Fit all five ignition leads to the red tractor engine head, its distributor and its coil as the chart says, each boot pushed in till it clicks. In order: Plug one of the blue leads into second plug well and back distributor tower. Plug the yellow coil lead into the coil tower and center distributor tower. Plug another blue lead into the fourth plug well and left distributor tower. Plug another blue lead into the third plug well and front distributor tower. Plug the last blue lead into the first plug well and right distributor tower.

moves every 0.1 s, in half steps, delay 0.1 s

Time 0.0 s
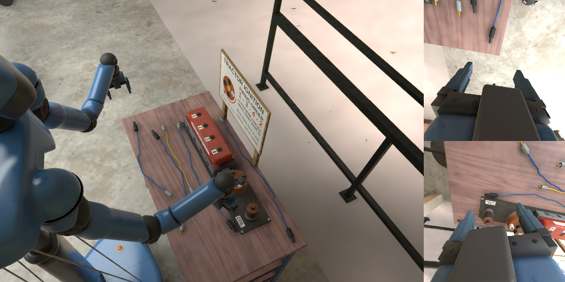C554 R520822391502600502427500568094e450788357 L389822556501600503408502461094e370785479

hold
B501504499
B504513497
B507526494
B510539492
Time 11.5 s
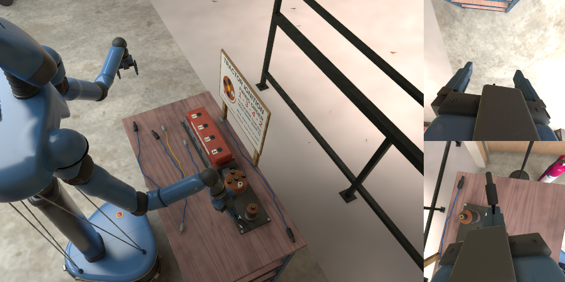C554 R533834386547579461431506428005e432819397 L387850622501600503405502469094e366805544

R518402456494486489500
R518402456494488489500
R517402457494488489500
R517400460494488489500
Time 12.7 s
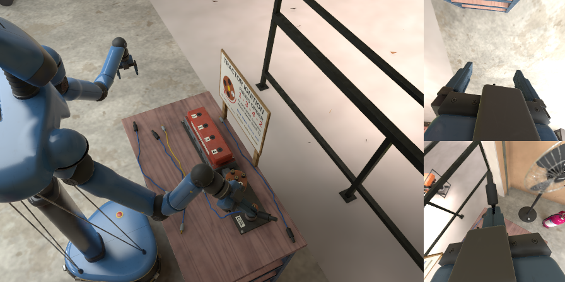C554 R542766362576557469457508410005e457803385 L387850622501600503405502469094e366805544

R498392484490486487500
R497392489489484486500
R496390493489482486500
R492394506487480485500
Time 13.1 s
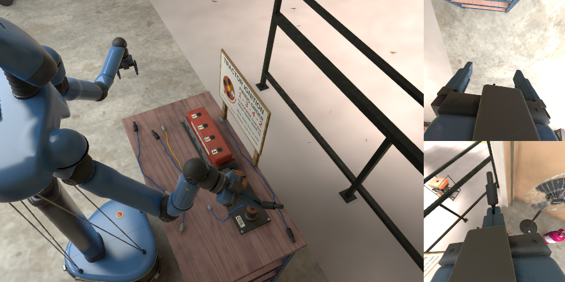C554 R542742359585547475469505405005e466792379 L387850622501600503405502469094e366805544

R487404516486476486500
R483424534484474487500
R479446553484470487500
R475480571487468490500
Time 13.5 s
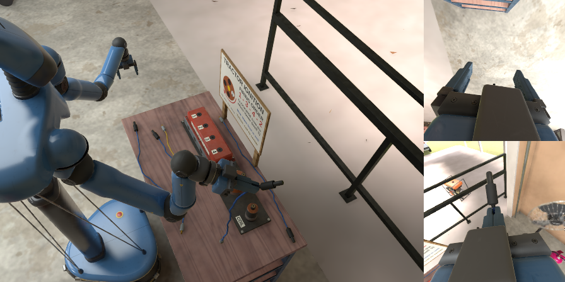C554 R539723365593535487487496401005e473782375 L387850622501600503405502469094e366805544

R472510582487468493500
R473534588489470497500
R473548591490472502500
R473558591490472504500
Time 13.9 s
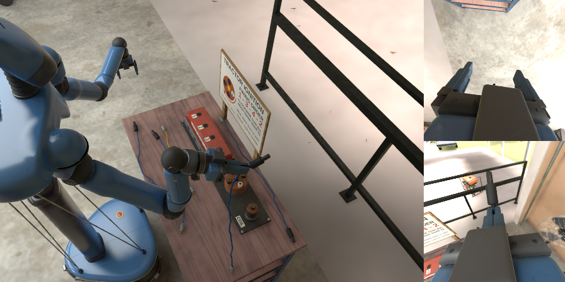C554 R533727383595531506510487401005e470787379 L387850622501600503405502469094e366805544

R473564588492474506500
R471568584493474507500
R471570581492474509500
R471570581492476509500
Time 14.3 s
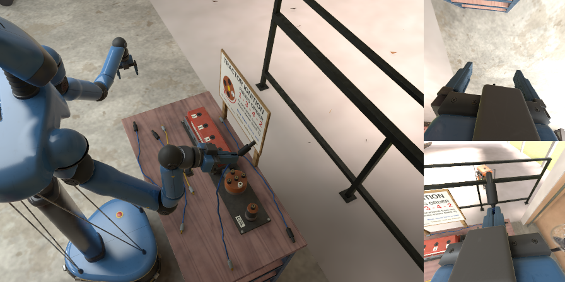C554 R527741402590536522531481407005e462798388 L387850622501600503405502469094e366805544

R471570581493476510500
R470570579493474510500
R468572578492474509500
R468574578492474509500
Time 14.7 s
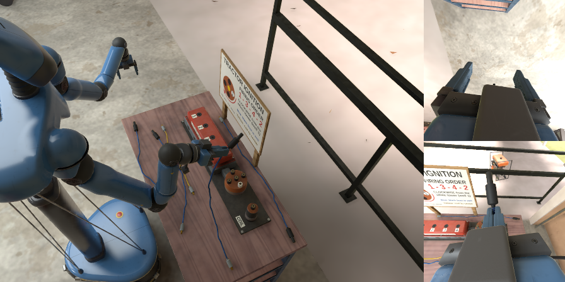C554 R520757420582544536549478416005e452807396 L387850622501600503405502469094e366805544

R467574577492474509500
R467572574492474509500
R465572575492474509500
R464574574492474509500
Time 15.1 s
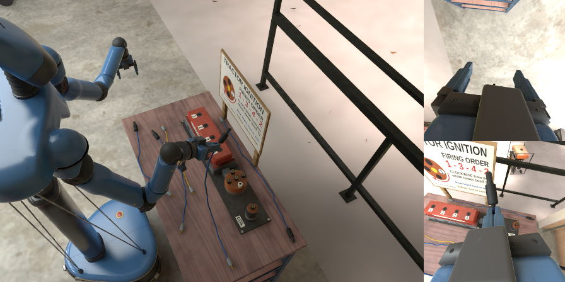C554 R513774438571552548566477429005e439815400 L387850622501600503405502469094e366805544

R462574572490474510500
R461576571492474511500
R460574570493474510500
R458576568492474509500
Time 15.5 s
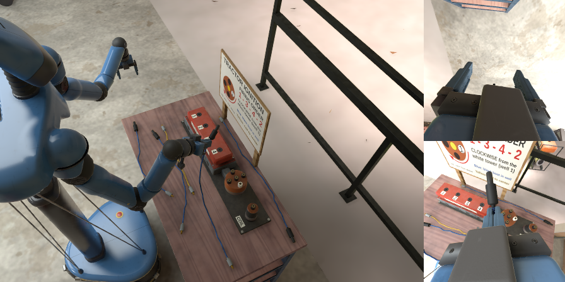C554 R504791454556560557580478445005e429819402 L387850622501600503405502469094e366805544

R458576568492476509500
R460576567492476509500
R460576567492476509500
R461576565492476509500
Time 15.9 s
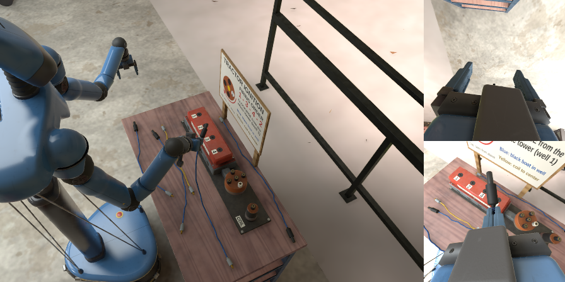C554 R495808469540568562591480463005e421822403 L387850622501600503405502469094e366805544

R464576565492476509500
R462578564492476509500
R462578564492476509500
R462578564492478506500
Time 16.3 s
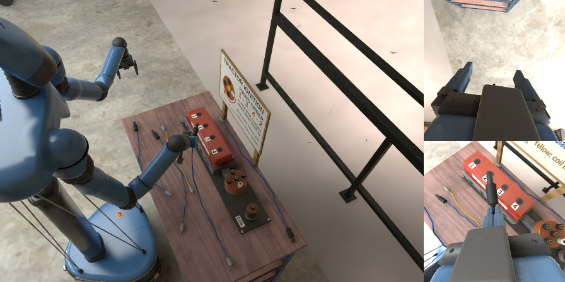C554 R487826484524574563597484481005e417823405 L387850622501600503405502469094e366805544

R464578563492478506500
R464578563492476509500
R465576564492476509500
R467578563492478506500
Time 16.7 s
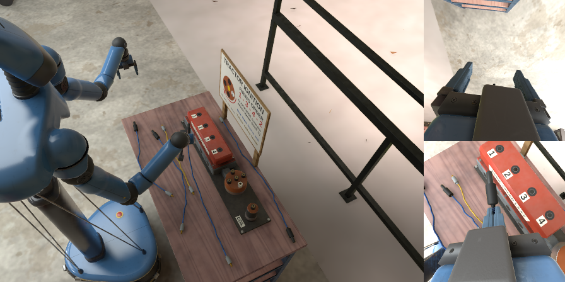C554 R478844498508579561599490500005e418822410 L387850622501600503405502469094e366805544

R468578561492478506500
R468578561490476507500
R468578561490476507500
R471576558490476504500
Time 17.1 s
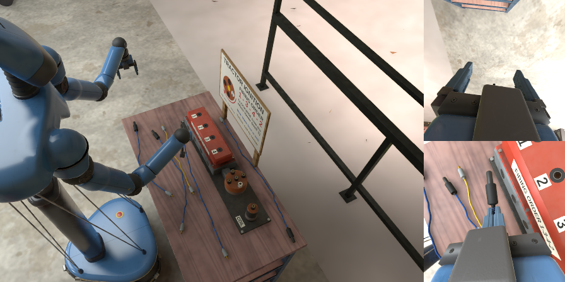C554 R471862512493584555598495519005e422818419 L387850622501600503405502469094e366805544

R475572554490478504500
R482562541492484503500
R488550527496488501500
R493536513
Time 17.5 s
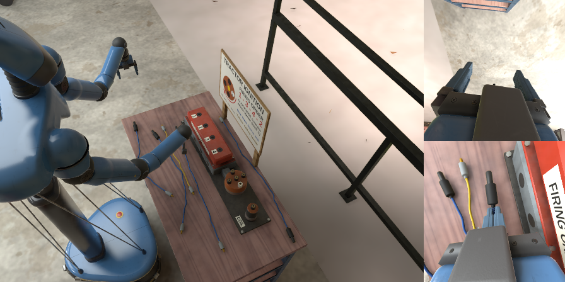C554 R466878523483587547594500533005e428809432 L387850622501600503405502469094e366805544

R496522504
R499514499499500499500
R501508499
hold
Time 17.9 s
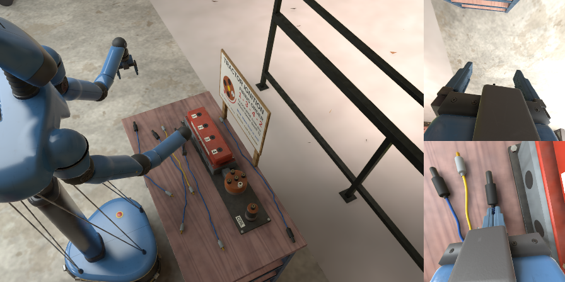C554 R465883524483587546594500535005e430806436 L387850622501600503405502469094e366805544

hold
hold
hold
R500500500501500501540 L506498491503500500500
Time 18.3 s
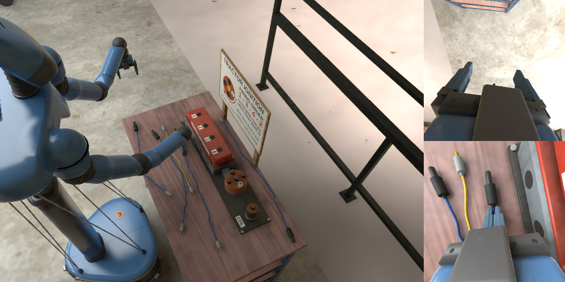C554 R465883524483587546594500535005e430806436 L387850622501600503405502469094e366805544

R500500500500500500540 L511500483504502499500
R500498500500500500540 L524504470508502500500
R500498500500500500540 L534506457513502501460
R500494500500500500540 L542510446514502503460
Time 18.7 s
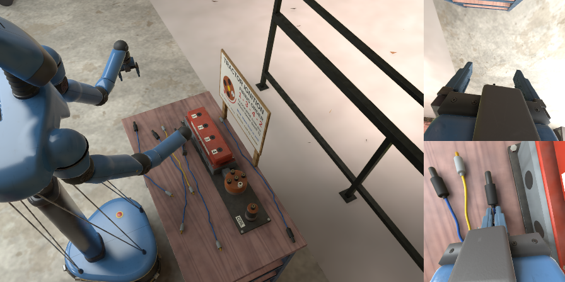C554 R465883524482587546594500535015e430805436 L391851617502600508405504470094e367809540

R500486497 L546512439514502503460
R501478493497500497500 L549514436516500504500
R504472487491500494500 L548514437517498506500
R508470472486500492500 L548514440517498506471
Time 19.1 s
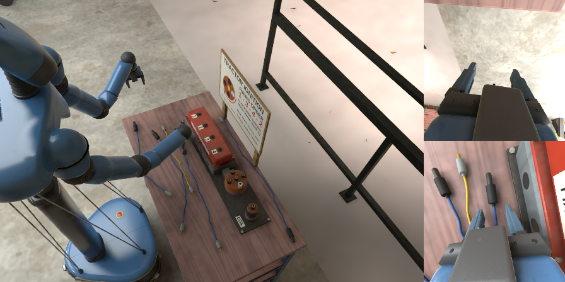C554 R466879523484588545594499535048e429807435 L401853604498598520404504471071e368817525

R514470455480502489497 L549514439517498506500
R523472433474502486500 L549514439518498507500
R529474416473500485500 L548512437520498508500
R530476404473500488500 L549510439520498508500
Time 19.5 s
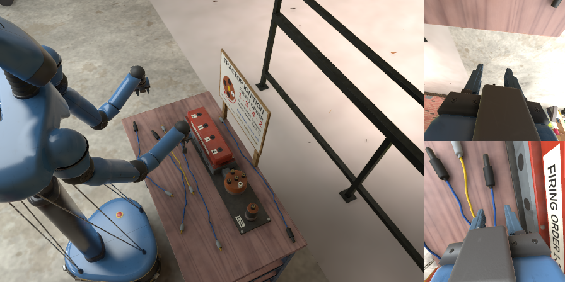C554 R470873511493595530594496534045e426811431 L412856591493594534405503470050e369822511

R532476399474502489500 L549510439521498507500
R533478398476502490500 L548512440523496508500
R532480396477500492500 L548512440523496511500
R532480396479500493500 L548510440523496511500
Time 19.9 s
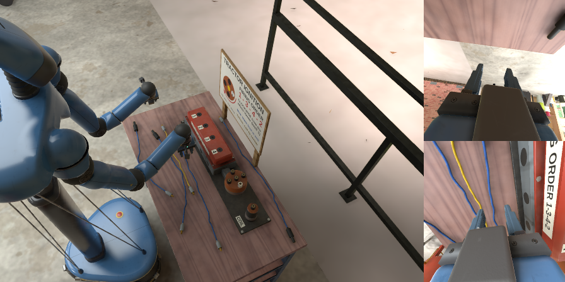C554 R477868489501599512594494534045e424815423 L423859577485586549405502468050e368824502

R533482398479502493500 L549508439524496510500
R533484398479502493500 L549508439521498510500
R532486396479502493500 L549508439517498508500
R532486396479502493500 L550508437514498506500
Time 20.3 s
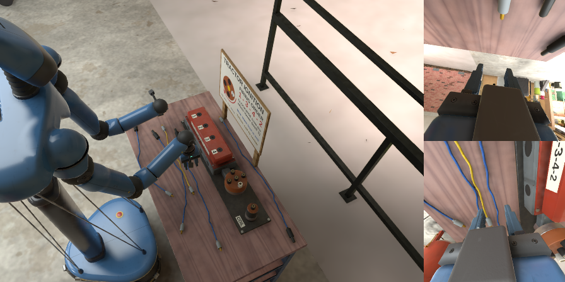C554 R484863467507600497594494534045e423818416 L434861563478575562406500466050e372823497

R532488396477502495500 L552508436509498503500
R532490396479502496500 L552508436
R532492394479502496500 L553510437
R532492394477502495500 L552512436
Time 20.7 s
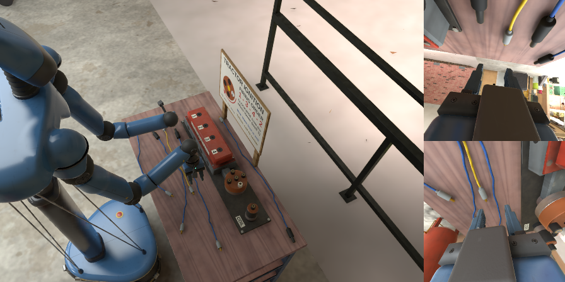C554 R491861444511598481594496533045e422820409 L446863549475571566406500465050e381821494

R532494396477502495500 L552512436
R532496396477504495500 L550512437
R532498396476504493500 L550514440
R530502395474504495500 L543518450
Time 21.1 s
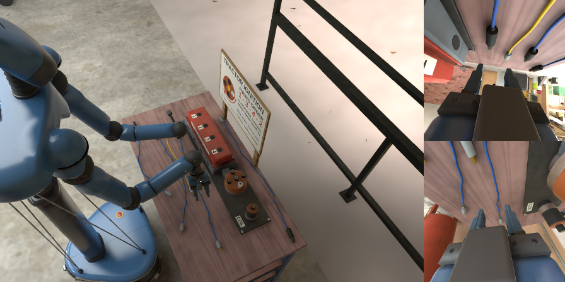C554 R498860421514593465595497531045e421822404 L457866535475571566406500465050e391817491

R530506395474506495500 L532522464
R530510398472508495500 L518522481
R527514401469508495500 L508518494
R523520411467508493500 L503512500
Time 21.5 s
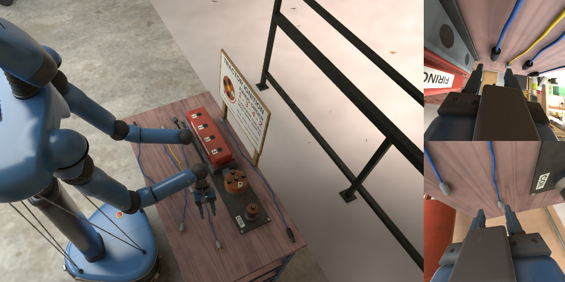C554 R505861398515583446597500526045e422822400 L463870528475571566406500465050e399813489

R519528421467510493500 L499506501
R515532439472510495500 L499502501
R511534457479508496500
R507530473486504497500
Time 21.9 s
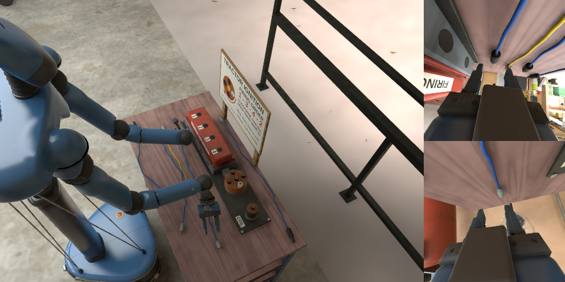C554 R509868382513569428598501519045e424821399 L463872529475571566406500465050e400812489

R504522484491502497500
R501514493
hold
R500502500
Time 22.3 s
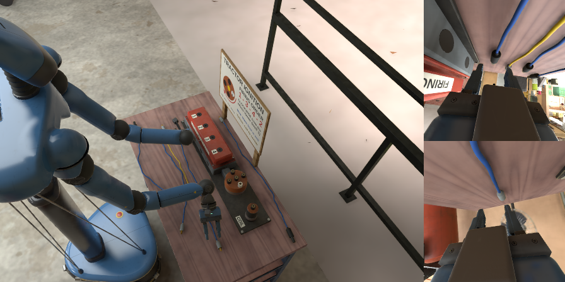C554 R509872379513564425599500517045e427821399 L464872529475571566406500465050e400812489

hold
hold
R500498500
hold
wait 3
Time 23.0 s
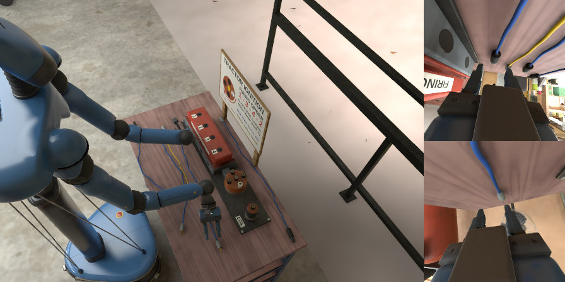C554 R509872379513564425598500517045e427821399 L464872529475571566406500465050e400812489

R504504496500496500488 L499504504501500501488
R513508490497492500500 L496510513
R520514483496486499500 L493518518500502500500
R525520477496480499500 L492524523
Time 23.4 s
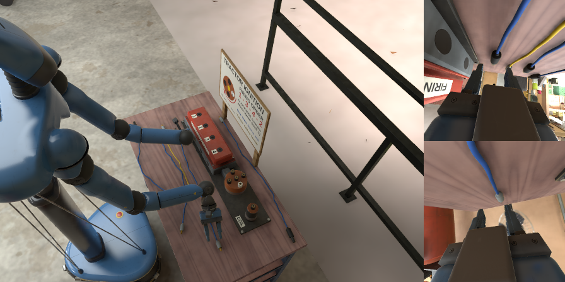C554 R512873377517563424598500522038e427821399 L463873531475570566406500465048e400812489

R522524477496482499500 L492528520
R517528483496486499500 L493530516
R508528491 L497528509
R504524496 L500522503
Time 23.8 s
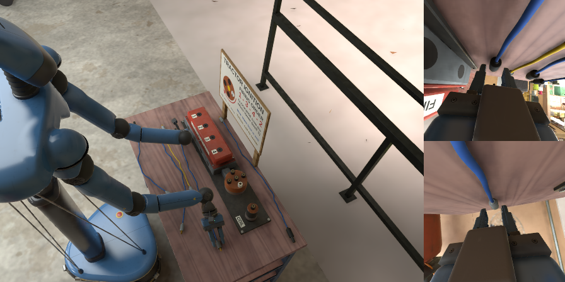C554 R516879373526561425594501533033e426821398 L461880535476570567406500466038e400812491

R501516499 L500514500
R500508500 L499508499
hold
R499500499
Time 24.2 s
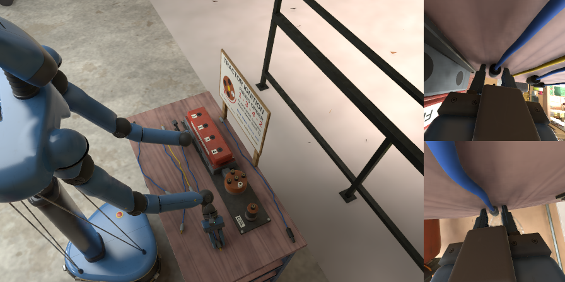C554 R516882373526561425594500533033e428820398 L461883535476570567406500466038e402811491

R500500500500500500467 L500500500500500500462
R500500500
hold
hold
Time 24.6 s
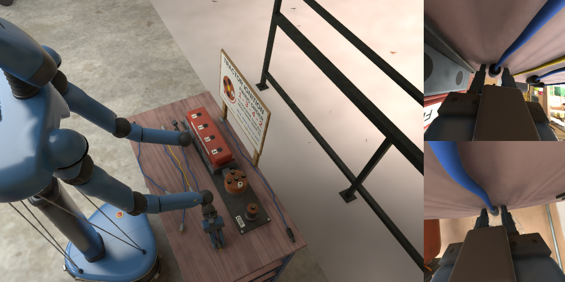C554 R516882373526561425594500533023e428820398 L461883535476570567406500466037e402811491

hold
hold
hold
R499494499 L497494500
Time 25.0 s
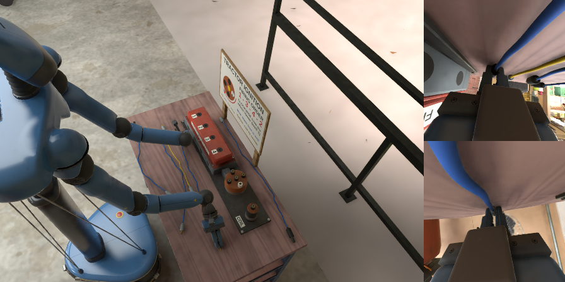C554 R516882373526561425594500533010e428820398 L461883535476571567406500466014e402811491

R499486499 L497486500
R500474500 L500476500
R500466500 L500468500
R500464500 L500462500
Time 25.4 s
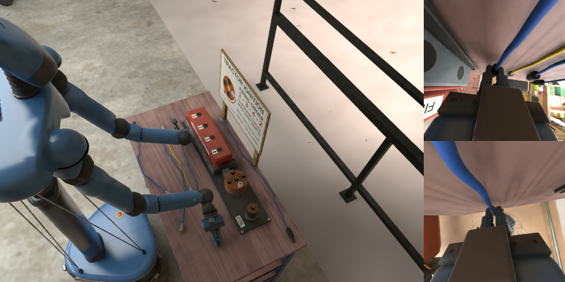C554 R516878373526561425594500533010e426821398 L461879535476571566406500466014e400812491

R500464500 L500464500
R500472500 L499474501
R500482500 L499482501
L500490500
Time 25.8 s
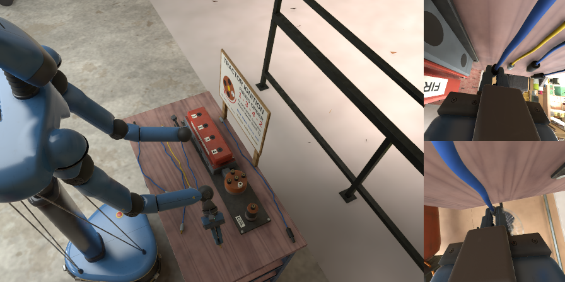C554 R516872373526561425594500533010e425821397 L461872535476571567406500466014e398814491

hold
hold
hold
hold
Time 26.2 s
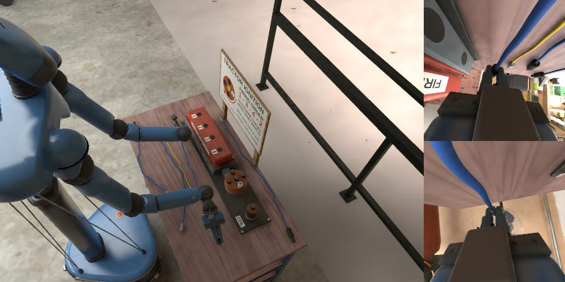C554 R516871373526561425594500533010e425821397 L461872535476570567406500466014e397814491

R499498499
R500496500501500499500 L500498500499500499500
R501494501504504496500 L500494500499498496500
R501488504510508493500 L501490499497492489500
R502482510515510490500 L503484497496488482500
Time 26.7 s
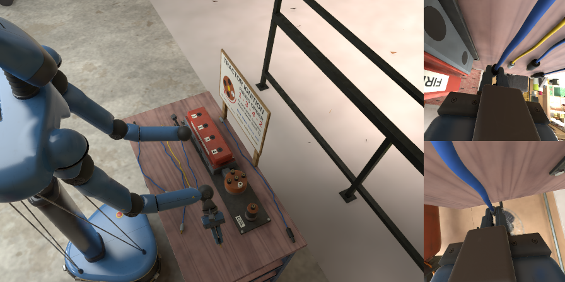C554 R516871373526562426595499532010e424822397 L461871535476571566406501465014e397814491

R503480514521514487500 L506478494493486476500
R504478521524518484500 L507474493490482473500
R507476527524518484500 L511470491491480472500
R510474532525518486500 L514468489491480472500
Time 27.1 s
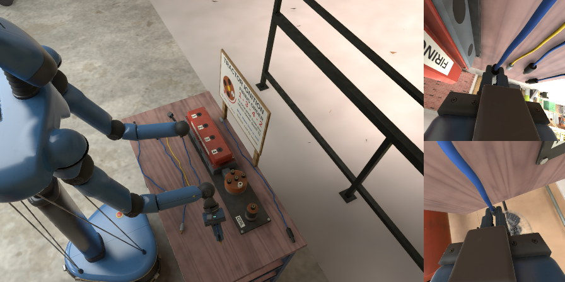C554 R517866376525570433597485521010e425821397 L463866533482578560412515454014e394816492

R513472538528518486500 L517468489490480473500
R515472542528518486500 L520468489487480473500
R515472548527520487500 L523468488487480473500
R517470554527520490500 L524466490488478475500
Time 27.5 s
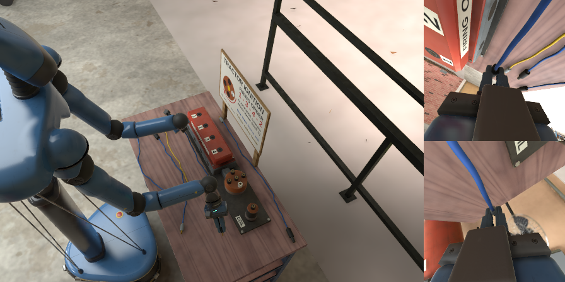C554 R520861384525580445596472503010e428820398 L467859531491586551425528440014e392816492

R522468558528520491500 L525466491487478476500
R523466562528522491500 L528466491484478476500
R523466568528522494500 L530468493484476479500
R526468570527522496500 L532468495483474480500
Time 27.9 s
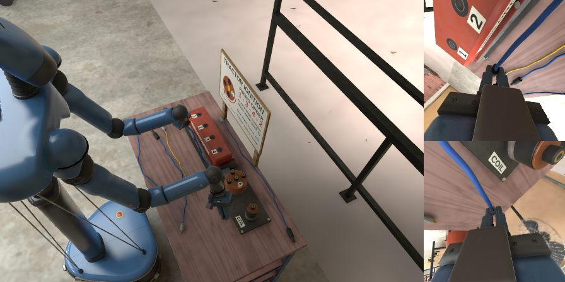C554 R524854397523588459592466480010e435817401 L472852529501591541443534425014e395815494

R528468572527524498500 L531470497481474482500
R526468573525524500500 L533470498480476483500
R528468575525526500500 L533472501480474486500
R526472573524526498500 L533474504480472486500
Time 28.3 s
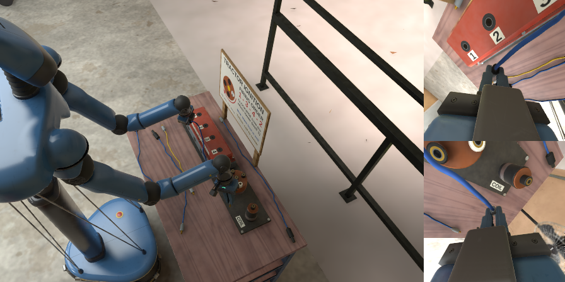C554 R530847413519594473586471458010e445810405 L480845528507595529464529412014e400812497

R526474570525526497500 L533476504481474485500
R526478568525526494500 L533480504483474483500
R525482563524526493500 L531482505484474482500
R522486558525524491500 L530484507484476479500
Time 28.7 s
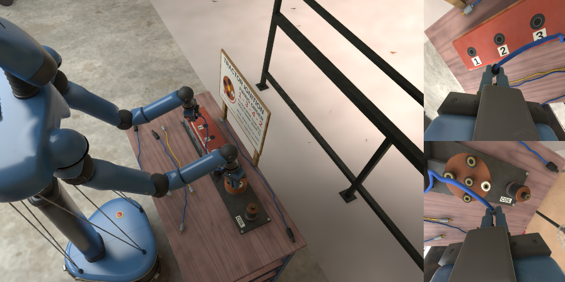C554 R536841429517598488574479436010e453803410 L487840529513598517486519403014e405807501

R520488551525522486500 L527490504487478476500
R516492544525520483500 L525492503491478472500
R514496537524518481500 L524494501494480469500
R514496531524516479500 L521494501495484468500
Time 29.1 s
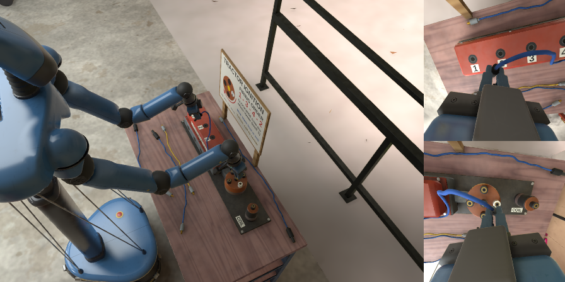C554 R541839441525597502560486421010e453802412 L494838530528595511506510401014e404808503

R512500528524514476500 L518496501497488466500
R512502525524512476500 L517498500500490466500
R510502521524510476500 L516500498500490466500
R509502517521508476500 L513500498500492466500
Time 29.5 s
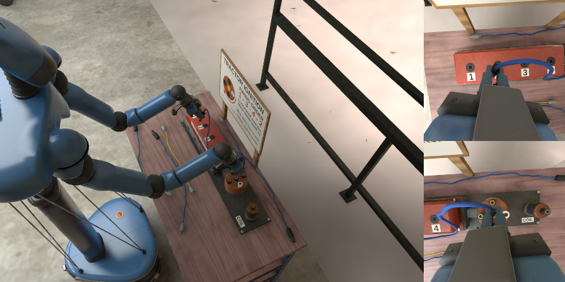C554 R544839448542589516549492413010e447808410 L498837530550586513519504402014e396813501

R506504514518506479500 L510502498501494470500
R504510510514506483500 L507506499503496477500
R501514504510504487500 L504512499501498484500
R500514503 L501514499
